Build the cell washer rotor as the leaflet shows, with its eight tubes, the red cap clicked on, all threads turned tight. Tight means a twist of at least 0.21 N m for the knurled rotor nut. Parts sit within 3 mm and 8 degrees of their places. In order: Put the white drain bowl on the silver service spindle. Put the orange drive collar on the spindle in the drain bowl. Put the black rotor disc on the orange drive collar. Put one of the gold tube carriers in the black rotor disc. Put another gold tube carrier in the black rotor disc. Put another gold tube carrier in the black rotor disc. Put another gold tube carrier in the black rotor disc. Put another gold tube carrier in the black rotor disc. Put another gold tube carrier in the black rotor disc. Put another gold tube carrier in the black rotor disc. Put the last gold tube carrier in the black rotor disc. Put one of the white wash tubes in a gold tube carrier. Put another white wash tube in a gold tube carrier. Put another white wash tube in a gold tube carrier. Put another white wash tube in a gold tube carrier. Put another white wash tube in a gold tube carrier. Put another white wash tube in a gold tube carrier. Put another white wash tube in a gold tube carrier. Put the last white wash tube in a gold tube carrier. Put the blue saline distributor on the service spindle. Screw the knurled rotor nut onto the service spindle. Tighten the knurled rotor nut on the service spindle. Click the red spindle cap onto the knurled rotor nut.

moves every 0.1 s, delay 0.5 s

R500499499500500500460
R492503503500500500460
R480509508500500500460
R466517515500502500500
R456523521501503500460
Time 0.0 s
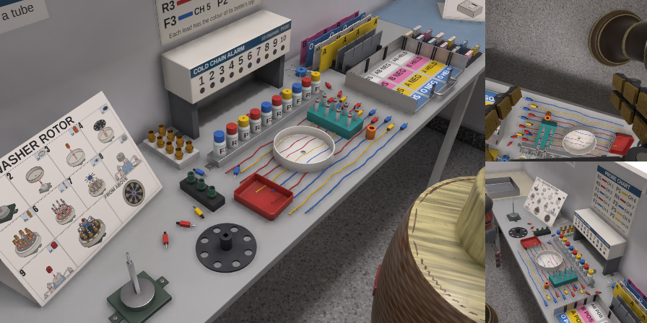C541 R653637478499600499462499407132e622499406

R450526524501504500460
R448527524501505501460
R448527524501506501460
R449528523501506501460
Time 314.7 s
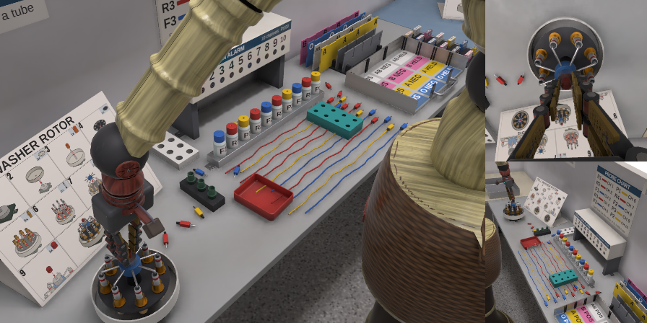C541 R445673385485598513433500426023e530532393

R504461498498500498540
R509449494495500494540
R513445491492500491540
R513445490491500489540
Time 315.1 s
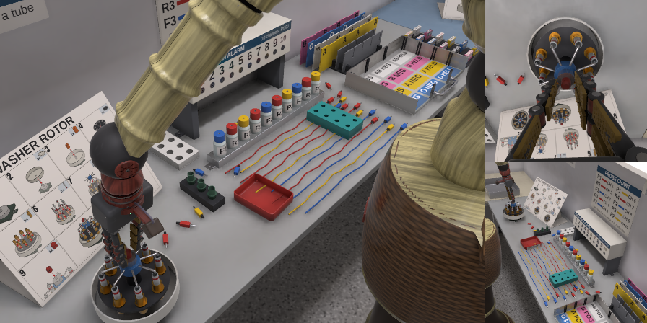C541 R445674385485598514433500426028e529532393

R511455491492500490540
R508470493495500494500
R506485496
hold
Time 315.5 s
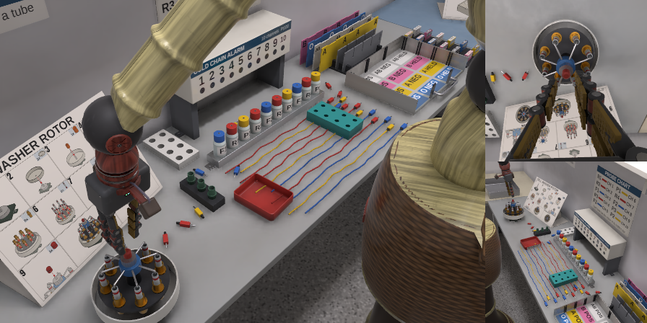C541 R447660384489599511433500425028e535524395

hold
R502498501
hold
hold
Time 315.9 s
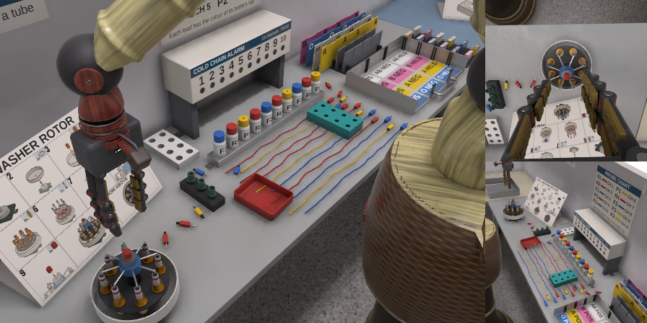C541 R451642380500600500433500425054e539517397

hold
hold
hold
hold
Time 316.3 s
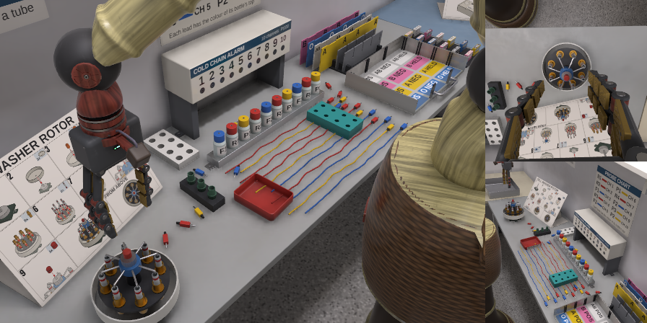C541 R451641380501600500433501425070e539516397

hold
hold
hold
hold
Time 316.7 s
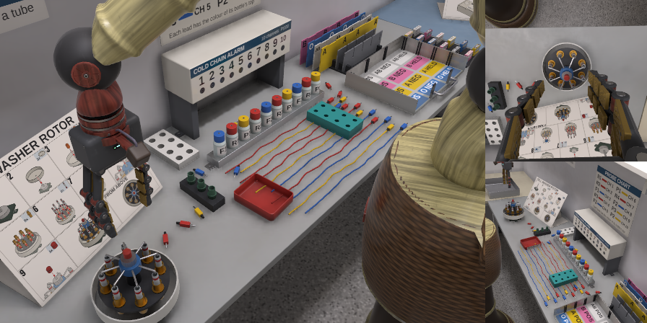C541 R451641380501600500433501425070e539516397

hold
hold
hold
hold
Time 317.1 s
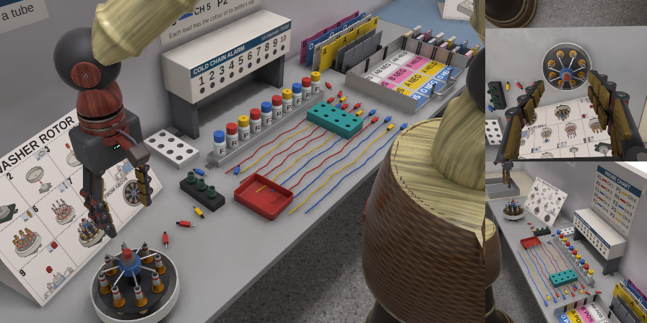C541 R451641380501600500433501425070e539516397

done
